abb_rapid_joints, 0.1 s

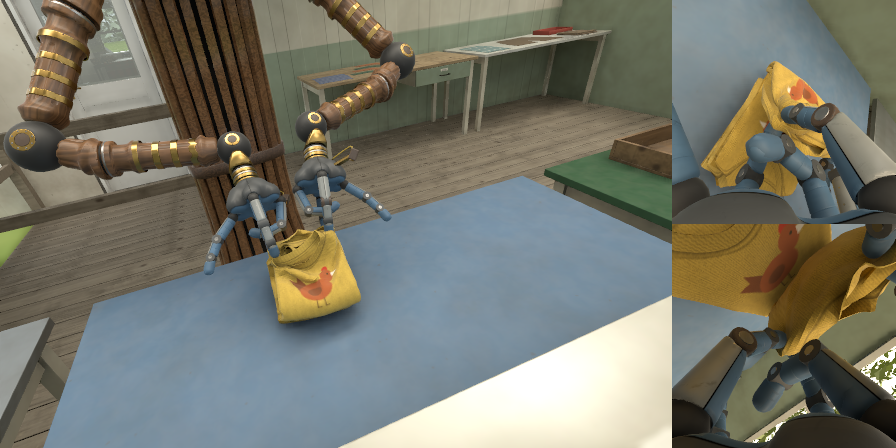R joints 61 46 -129 115 -19 -78 94, 619 -131 147, 79 -9 -61, 59 -16 79, 3, tips 0 -8 177, -26 0 113, 1 15 180, -139 0 161. L joints 53 49 -123 112 -10 -56 -103, 638 -1 157, 73 -32 -61, 59 -16 79, 3, tips 0 8 178, 141 0 160, -2 -14 180, 26 0 113. Torso joints 551. Base. Camera 1231 -278 586, -75 38 -54, 51 85 -11
T_ROB_R: MoveAbsJ [61.0,45.9,-128.6,115.4,-18.8,-78.2,94.5], vmax, fine, tool0;
T_ROB_R: g_MoveTo 3.0;
T_ROB_R: Set_thumb [0.0,-7.7,177.2];
T_ROB_R: Set_index [-25.7,0.0,113.3];
T_ROB_R: Set_middle [0.8,15.0,180.3];
T_ROB_R: Set_ring [-139.0,0.0,161.1];
T_ROB_L: MoveAbsJ [52.6,48.9,-122.9,112.1,-9.8,-55.7,-103.4], vmax, fine, tool0;
T_ROB_L: g_MoveTo 2.6;
T_ROB_L: Set_thumb [0.0,8.5,177.8];
T_ROB_L: Set_index [140.7,-0.4,160.2];
T_ROB_L: Set_middle [-1.7,-13.7,179.9];
T_ROB_L: Set_ring [25.8,0.0,112.9];
Set_torso [550.7];
Set_base [0.0,0.0,0.0];

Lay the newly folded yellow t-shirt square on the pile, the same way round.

T_ROB_R: MoveAbsJ [61.3,45.3,-130.6,114.8,-22.5,-78.5,96.1], vmax, fine, tool0;
T_ROB_R: g_MoveTo 0.0;
T_ROB_R: Set_thumb [0.0,-3.3,174.7];
T_ROB_R: Set_index [-25.6,0.0,113.3];
T_ROB_R: Set_middle [-0.1,6.0,175.7];
T_ROB_R: Set_ring [-140.0,0.0,160.2];
T_ROB_L: MoveAbsJ [54.4,47.6,-124.9,111.9,-14.3,-54.7,-102.1], vmax, fine, tool0;
T_ROB_L: g_MoveTo 0.0;
T_ROB_L: Set_thumb [0.0,3.4,175.1];
T_ROB_L: Set_index [140.4,-0.3,160.4];
T_ROB_L: Set_middle [0.4,-5.9,175.8];
T_ROB_L: Set_ring [25.7,0.0,113.5];
Set_base [0.1,0.1,0.0];
